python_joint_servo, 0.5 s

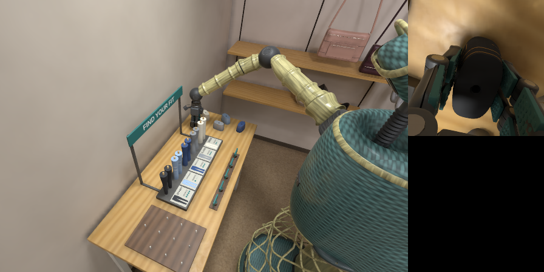R joints 112 48 32 80 -64 -53 12, 811 -520 39, 1 0 -100, 7 -100 1, 45. Torso joints 719. Camera 413 579 963, 21 -71 -67, -95 -32 4
arm.servo_j([1.951, 0.836, 0.550, 1.399, -1.122, -0.926, 0.216])
arm.gripper.move(0.045)
torso.move(0.719)

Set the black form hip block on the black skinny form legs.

arm.servo_j([2.203, 0.947, 0.475, 1.588, -1.170, -1.039, 0.304])
arm.gripper.move(0.025)
torso.move(0.720)
